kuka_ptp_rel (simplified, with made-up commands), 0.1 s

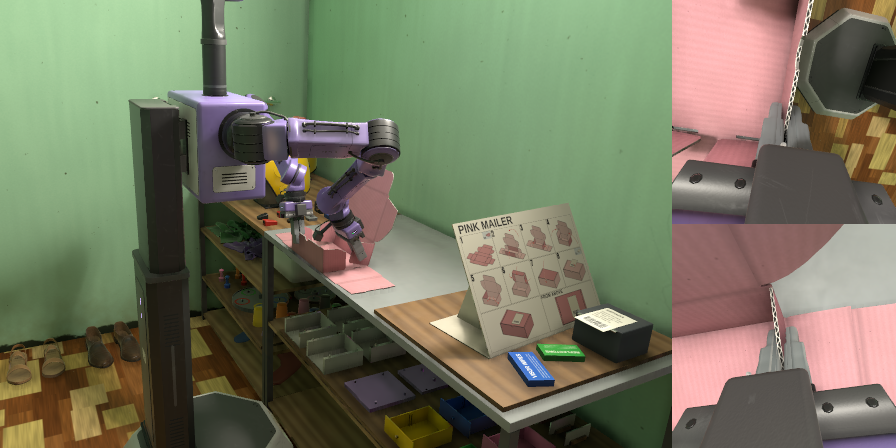R joints 94 27 48 115 -121 -69 130, 459 -95 44, 49 1 -87, 1 -100 0, 6. L joints 91 42 54 126 -95 -56 13, 333 82 52, -1 -25 -97, -100 0 1, 7. Torso joints 778. Base. Camera -386 -1506 649, 45 84 -30, 89 -46 4

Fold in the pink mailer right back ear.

R: PTP_REL {A1 -2.58, A2 -0.23, A3 -0.39, A4 0.13, A5 -4.72, A6 -4.28, A7 4.28}
R: GRIP(0.2)
L: PTP_REL {A1 -0.28, A2 -0.09, A3 -0.08, A4 -0.19, A5 -0.37, A6 0.17, A7 0.04}
L: GRIP(0.0)
SET_torso({t1 2.0})
